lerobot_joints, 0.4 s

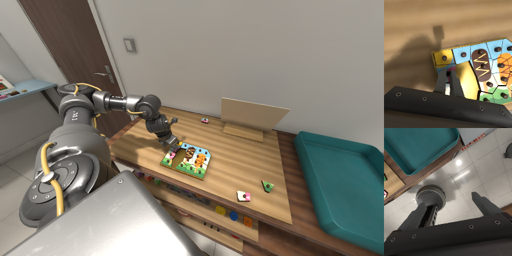R joints -17 138 27 111 -73 43 137, 421 -426 321, 0 0 -100, 0 -100 0, 110. L joints 101 79 -110 132 -67 -19 -46, 413 436 45, 34 -3 -94, -9 -100 0, 10. Torso joints 660. Base. Head 41 39. Camera 115 56 567, 59 50 -64, 65 -76 0
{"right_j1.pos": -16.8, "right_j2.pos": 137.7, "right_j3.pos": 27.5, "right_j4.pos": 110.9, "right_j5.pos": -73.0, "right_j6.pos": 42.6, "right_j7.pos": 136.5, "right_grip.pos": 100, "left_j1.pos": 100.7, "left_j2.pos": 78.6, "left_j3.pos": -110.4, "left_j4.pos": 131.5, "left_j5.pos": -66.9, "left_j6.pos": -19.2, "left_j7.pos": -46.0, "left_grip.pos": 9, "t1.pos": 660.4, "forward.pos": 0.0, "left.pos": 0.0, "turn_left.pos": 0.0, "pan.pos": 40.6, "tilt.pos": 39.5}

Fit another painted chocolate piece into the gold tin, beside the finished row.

{"right_j1.pos": -16.8, "right_j2.pos": 137.7, "right_j3.pos": 27.5, "right_j4.pos": 110.9, "right_j5.pos": -73.0, "right_j6.pos": 42.6, "right_j7.pos": 136.5, "right_grip.pos": 100, "left_j1.pos": 100.7, "left_j2.pos": 78.6, "left_j3.pos": -110.4, "left_j4.pos": 131.5, "left_j5.pos": -66.9, "left_j6.pos": -19.2, "left_j7.pos": -46.0, "left_grip.pos": 22, "t1.pos": 660.5, "forward.pos": 0.0, "left.pos": 0.0, "turn_left.pos": 0.0, "pan.pos": 40.6, "tilt.pos": 39.5}
